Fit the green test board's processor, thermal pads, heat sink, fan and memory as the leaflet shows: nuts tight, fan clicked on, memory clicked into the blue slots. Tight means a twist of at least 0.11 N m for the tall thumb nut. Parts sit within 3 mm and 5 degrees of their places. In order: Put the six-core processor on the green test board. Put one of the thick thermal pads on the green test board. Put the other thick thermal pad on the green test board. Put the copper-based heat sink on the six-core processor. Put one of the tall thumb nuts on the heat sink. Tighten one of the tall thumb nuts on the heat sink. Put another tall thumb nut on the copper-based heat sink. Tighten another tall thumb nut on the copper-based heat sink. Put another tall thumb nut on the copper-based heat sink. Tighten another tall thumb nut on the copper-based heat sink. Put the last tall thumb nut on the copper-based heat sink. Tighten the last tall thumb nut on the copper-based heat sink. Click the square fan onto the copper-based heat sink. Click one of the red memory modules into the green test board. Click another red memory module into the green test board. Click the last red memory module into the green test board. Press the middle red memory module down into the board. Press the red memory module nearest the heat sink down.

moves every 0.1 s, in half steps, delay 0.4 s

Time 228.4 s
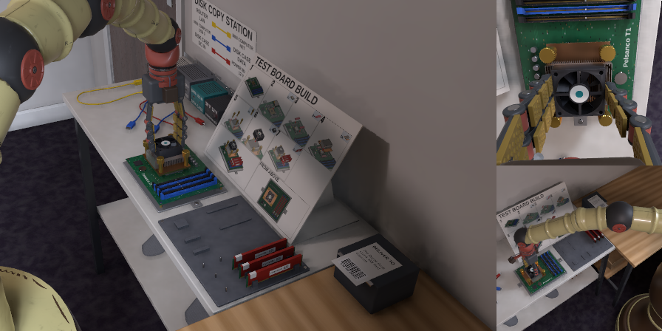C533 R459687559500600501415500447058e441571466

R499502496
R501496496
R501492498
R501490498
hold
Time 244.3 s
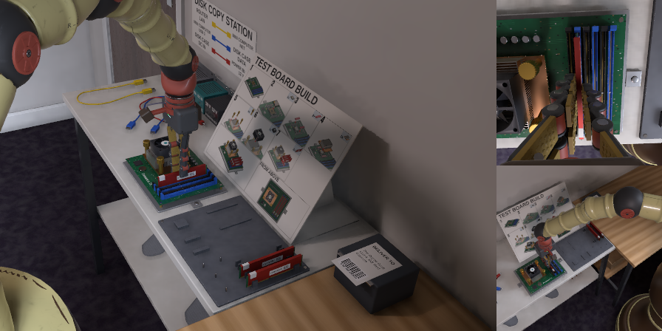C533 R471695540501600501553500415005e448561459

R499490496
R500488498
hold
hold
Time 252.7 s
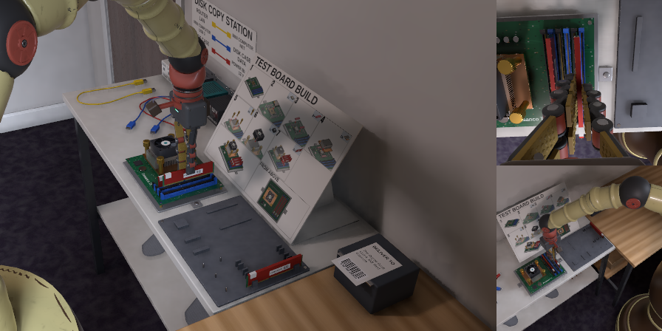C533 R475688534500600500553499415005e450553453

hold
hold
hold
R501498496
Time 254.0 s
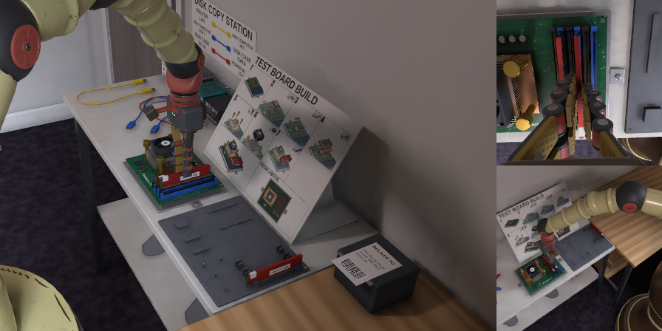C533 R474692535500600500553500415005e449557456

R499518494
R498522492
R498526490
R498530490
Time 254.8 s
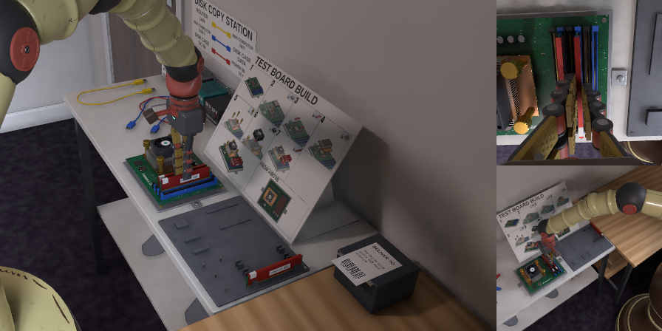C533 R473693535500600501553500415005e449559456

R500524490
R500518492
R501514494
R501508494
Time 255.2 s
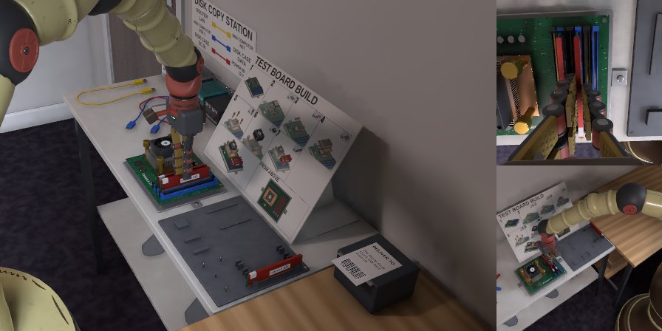C533 R473693536500600501553500415005e449559457

R501504494
R501500496
R501498496
hold
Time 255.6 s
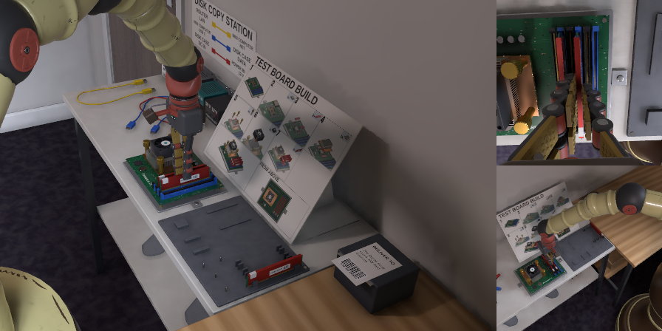C533 R473693536500600500553500415005e449559457

hold
R501496496
R501490496
R501486496
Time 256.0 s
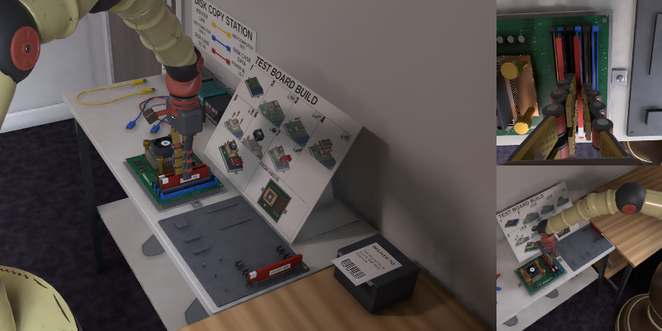C533 R473693536500600500553500415005e449558456

R501482496
R501476496
R501474496
R499476496
R499486496
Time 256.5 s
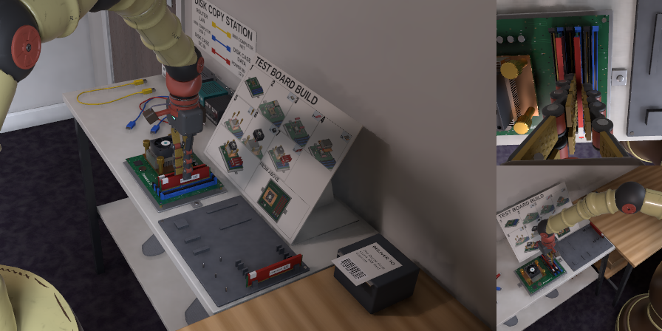C533 R473693536500600500553500415005e449557456

R500490498
hold
hold
hold
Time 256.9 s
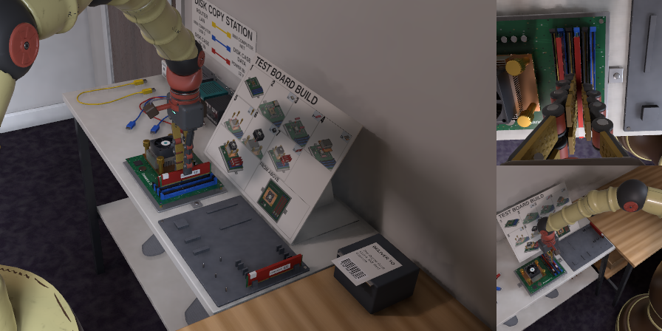C533 R474690535500600500553500415005e449555455

R500498498
R498502499
R498506499
R500506498
R501506496
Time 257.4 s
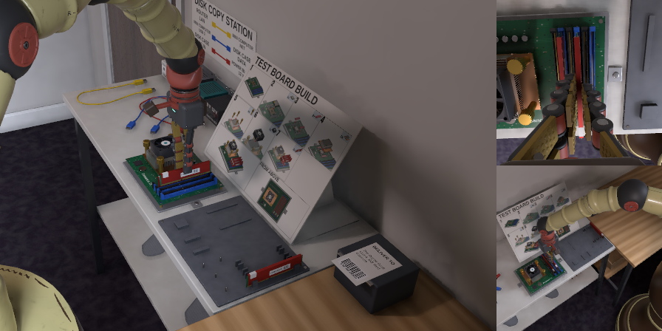C533 R474689535500600500553500415005e449555455

R501506496
R499508496
R500508498
R500508498
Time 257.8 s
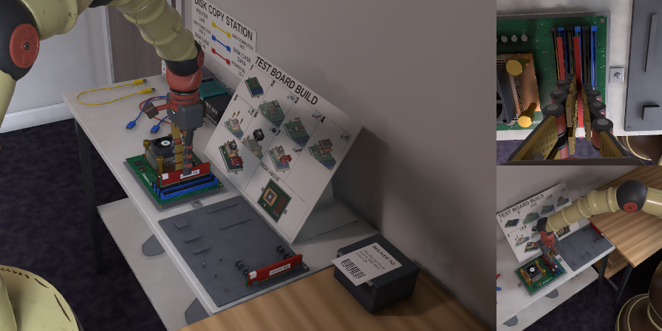C533 R473690535500600500553500415005e449556455

R500510498
R500512498
R499512496
R499516496
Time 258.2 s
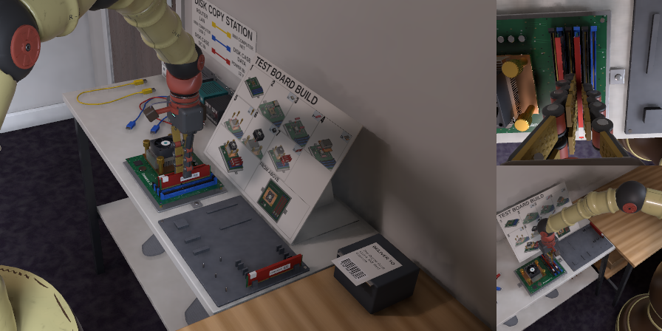C533 R474692535500600500553500415005e449557456

R499520494
R498522492
R498526492
R498530490
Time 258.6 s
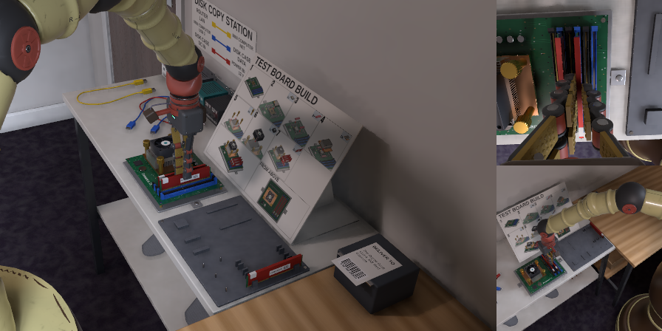C533 R473693535500600500553500415005e449558456

R498532490
hold
R498526490
R498526490500500500500
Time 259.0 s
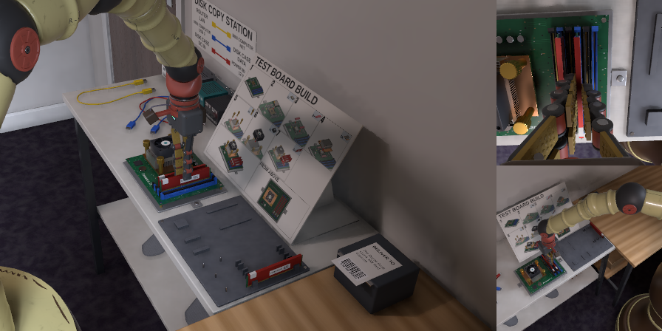C533 R473694535500600500553500415005e450559457

R498524490
R498520492
R498514492
R499510494
R499506494
R499500496
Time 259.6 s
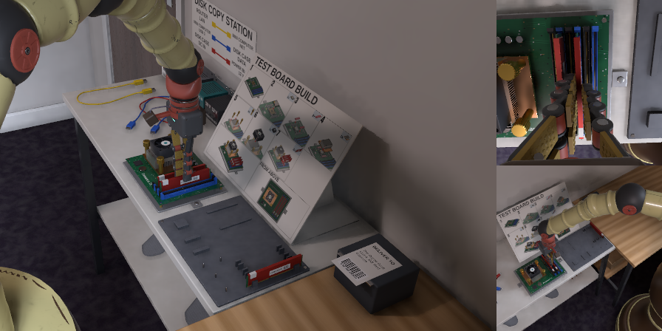C533 R473695535500600501553500415005e450560457

R501496496
R501492496
R501490496
hold
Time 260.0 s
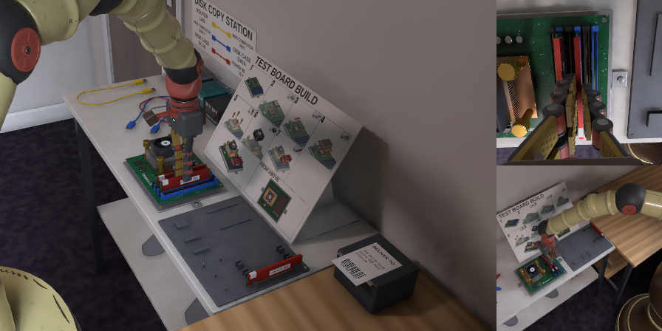C533 R473695535501600500553500415005e449559457

hold
R499494496
hold
hold
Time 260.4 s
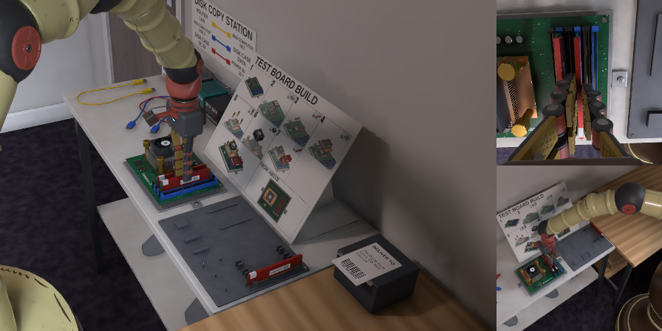C533 R473695535500600501553500415005e449558456

hold
R499494496500500500510
R499494496500500500504
R499492496
R499480496
R501470498
R506466492
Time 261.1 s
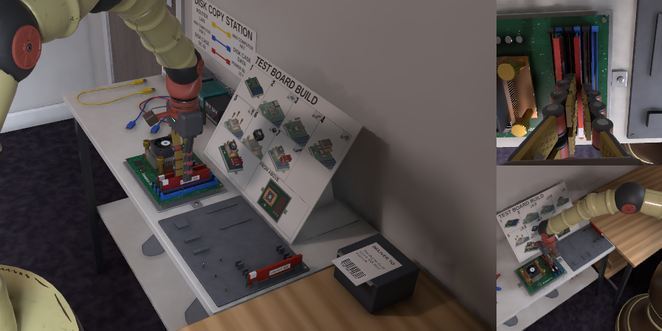C533 R473695535500600501553500415005e449558456

R512472481500500500507
R522480466
R533486451
R547494431
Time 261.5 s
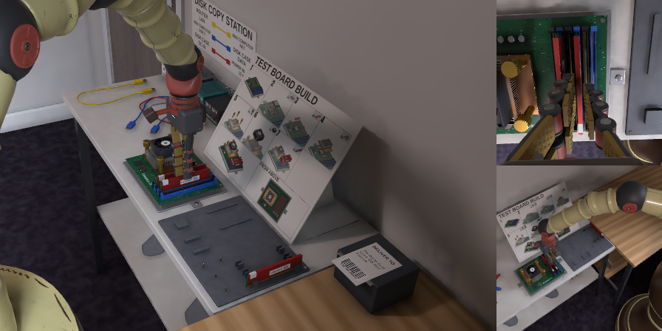C533 R474691535500600501553501415010e449556455

R560496417
R565498406
R571498402
R570498400
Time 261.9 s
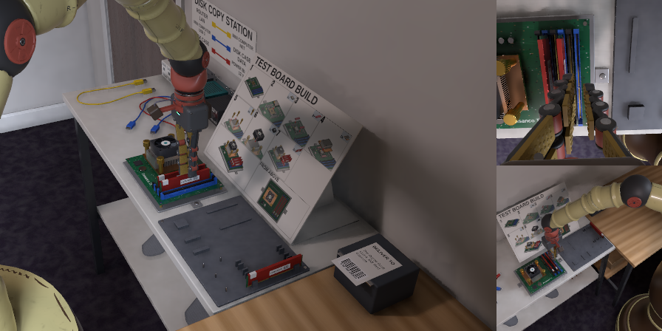C533 R478688529500600501553501415010e451551451

R572498400498500499500
R570498400
R571498402
R570498400
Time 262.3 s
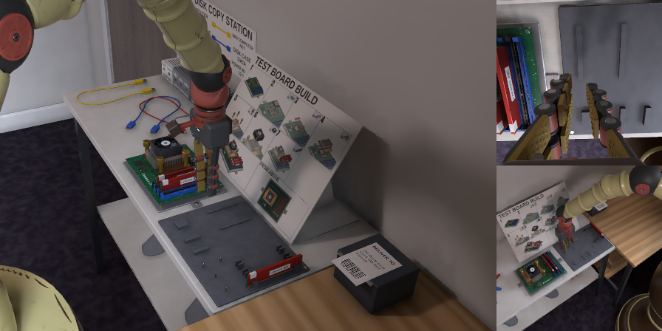C533 R491688512500600501553501415017e459544443

R572498400
R569498405
R563500412
R552502425
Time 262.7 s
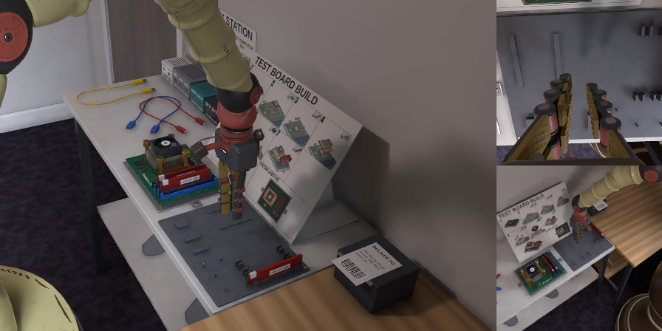C533 R505688493500600501553501415017e467540433

R542506438
R529510460
R515514478
R504510491
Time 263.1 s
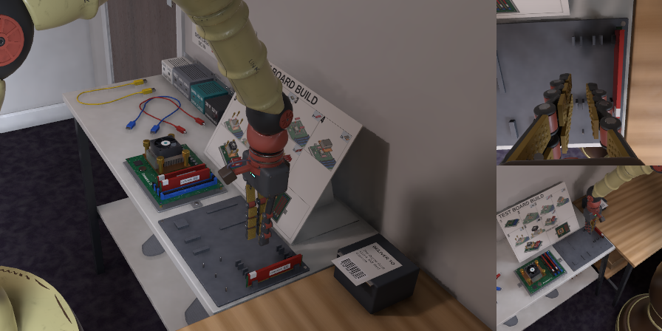C533 R519689474500600501553501415017e475537424

hold
hold
hold
hold
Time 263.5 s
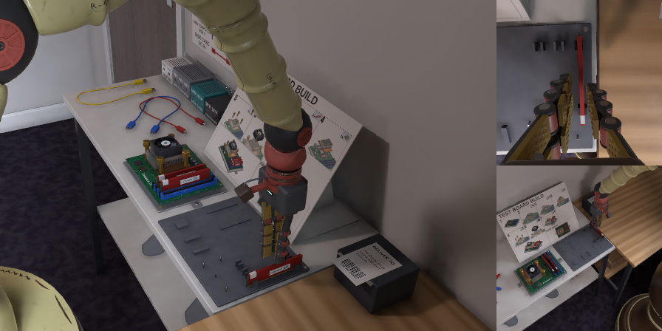C533 R526691465500600500553500415017e480538420

R500508498
R499520496
R499526496
R501522498
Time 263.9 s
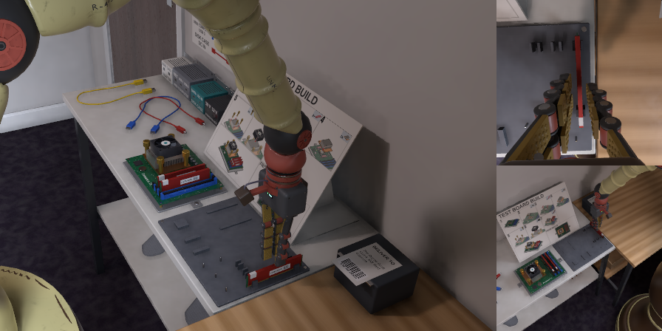C533 R526692465501600500553500415017e480539420

hold
R499502496
hold
R499496496500500500483
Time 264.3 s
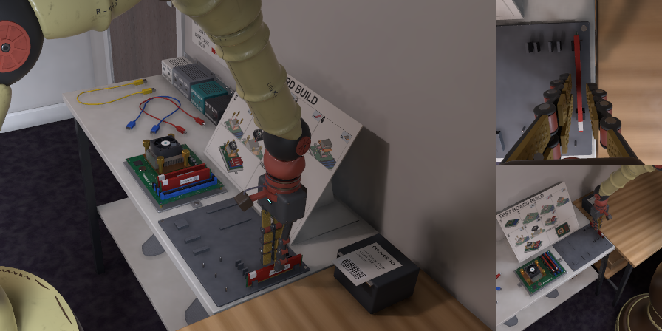C533 R526696465501600500553500415017e481541421

hold
hold
hold
hold
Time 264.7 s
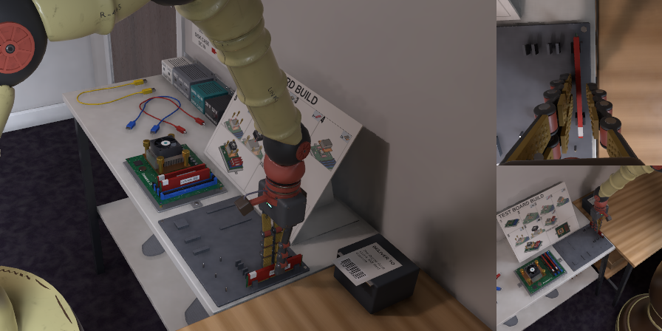C533 R526697465501600500553500415017e481542421

hold
hold
hold
R500496498
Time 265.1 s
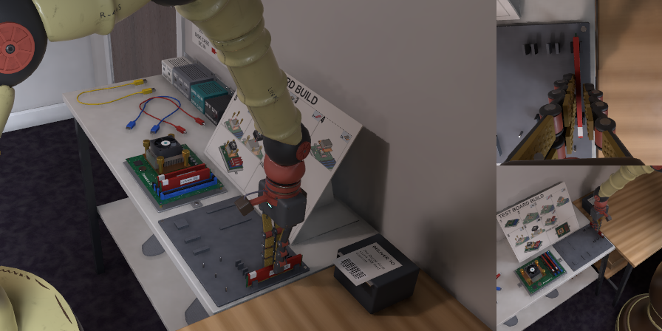C533 R526697465501600500553500415006e482543422

hold
hold
R500478498
R498462499
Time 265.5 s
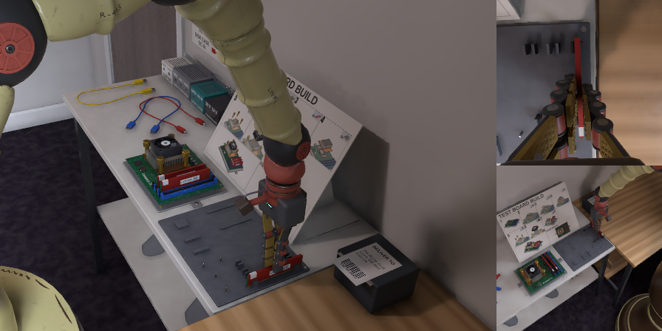C533 R526697465501600500553500415005e482542422

R493456506
R485468514
R477478530
R465486544
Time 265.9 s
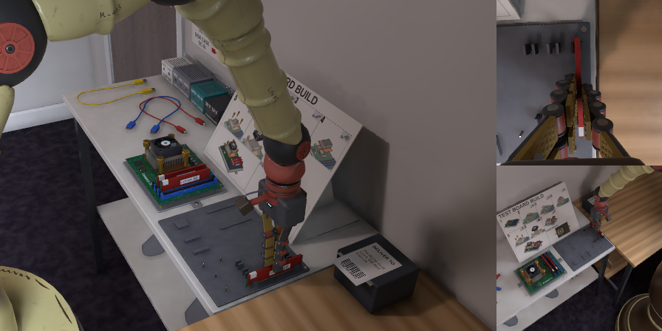C533 R526697465501600500553500415005e481542421

R453490561
R442492574
R434490584
R431490589502500501500
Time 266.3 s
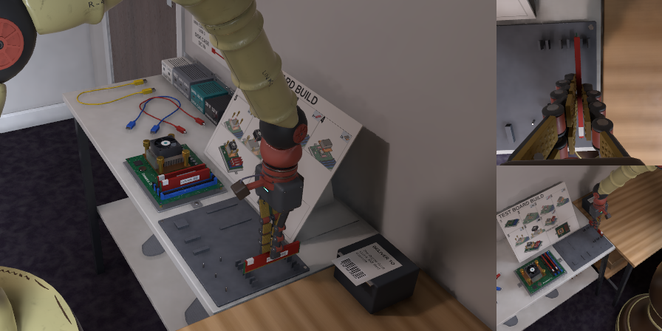C533 R523690468501600500553500415005e478538421

R430490591
R428490592
R428490594
R428490594
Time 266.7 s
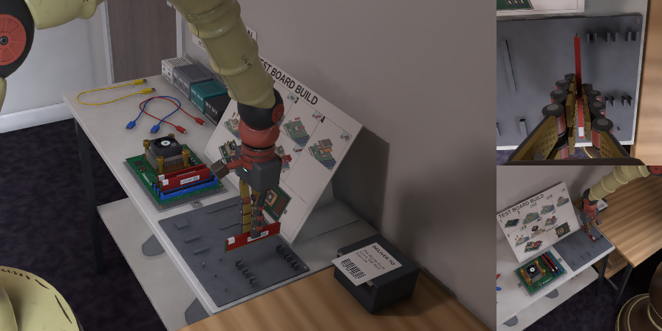C533 R513689483501600499552499415005e471539429

R430492591
R431490589
R439490577
R448492566
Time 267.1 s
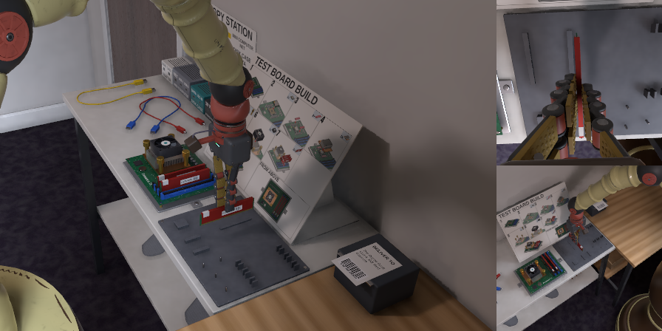C533 R498688502501600500553499415005e463542438

R458496556
R462502548500500502500
R473506533
R483512516
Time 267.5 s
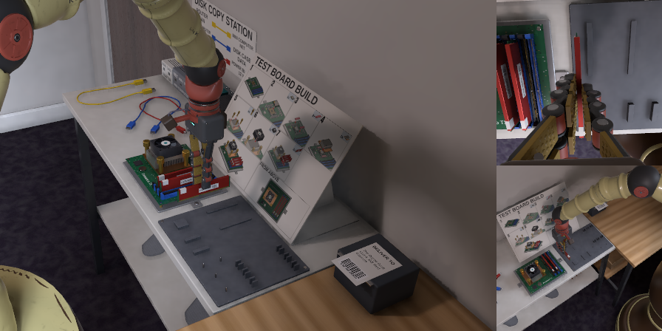C533 R484687520501600500552499415005e455546447

R495508505
R498502500
hold
hold
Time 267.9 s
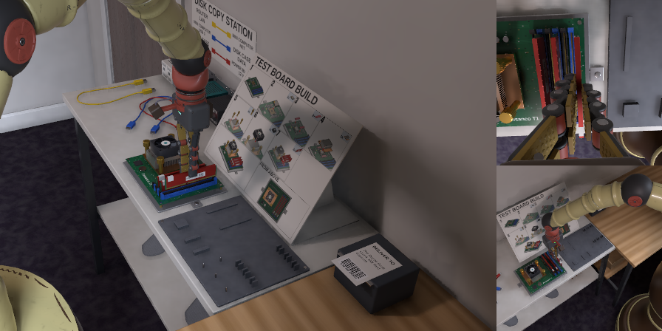C533 R477688530500600499552499415005e451552452

hold
R500500498498500499500
R500502498
R500506498
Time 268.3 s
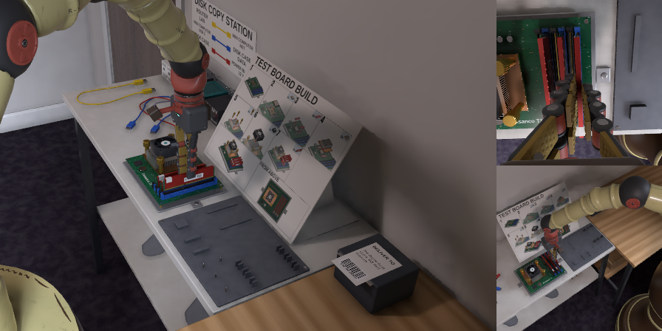C533 R476689531500600500552500415005e451553453

R499506496
R499508496
R499506496
R500506498
R501510496500500498500
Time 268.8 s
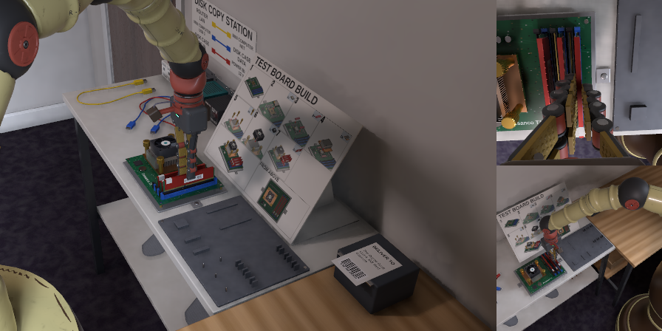C533 R476690531500600499552499415005e450554454

R501512496
R501514496
R501514494
R501518494
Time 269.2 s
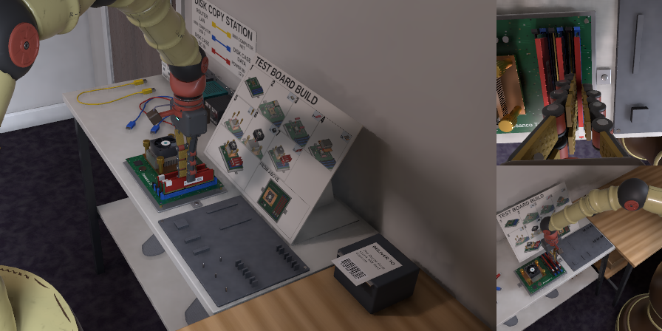C533 R476692531500600499552499415005e451555454

R500522492
R500524492
R500528490
hold
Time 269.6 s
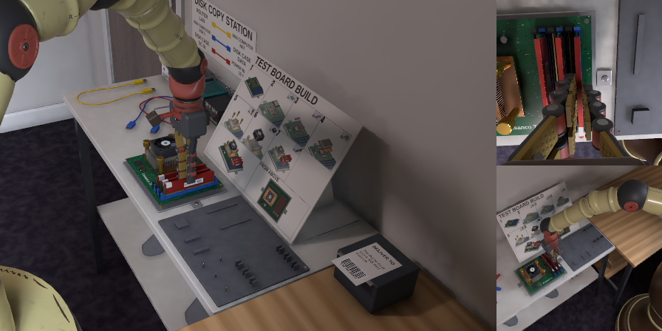C533 R476693531501600499552498415005e451556455

R500528490
hold
hold
R500520490
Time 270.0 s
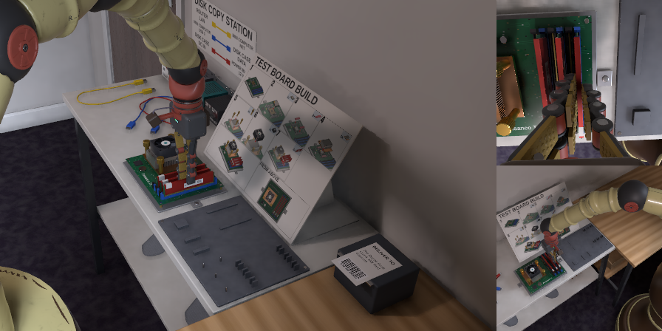C533 R476693531501600499552499415005e451557455

R500516492
R500510492
R501506494
R501502496
R501496496
R501492496
R501488496
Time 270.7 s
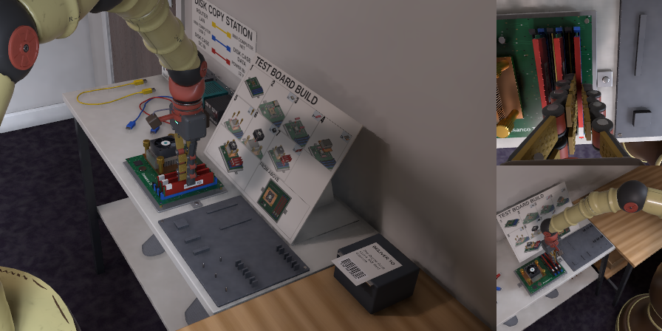C533 R476694531501600499552498415005e451557455

hold
hold
R499494496
R499494496500500500500
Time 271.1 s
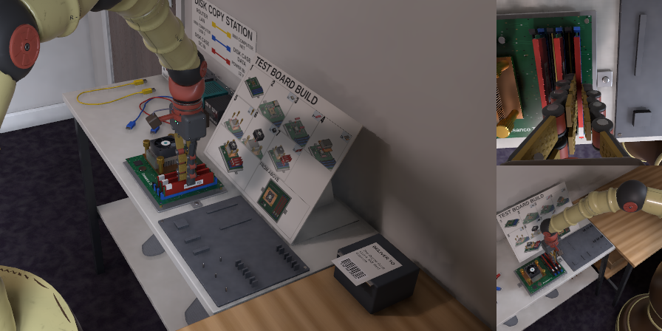C533 R476694531501600499552498415005e450557455

hold
hold
R499496496
hold
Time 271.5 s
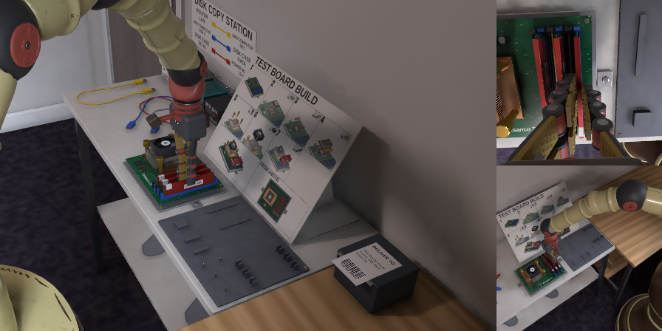C533 R476694531501600499552498415005e450556454

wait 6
R499496496500500500510
R499496496500500500504
hold
R500482498
R501466498
R500456500
R499460496
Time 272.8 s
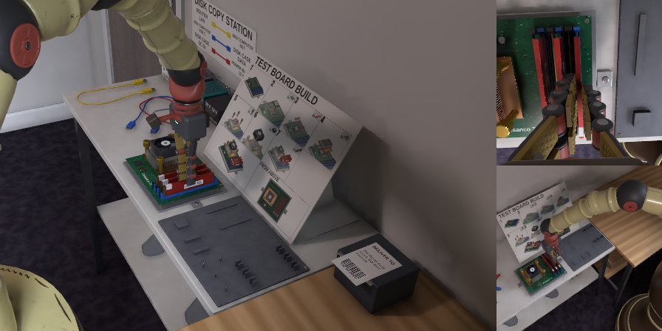C533 R476694531501600499552498415005e450556455

R493450496
R488430493500500502540
R476414487500500502540
R467412481500500502540
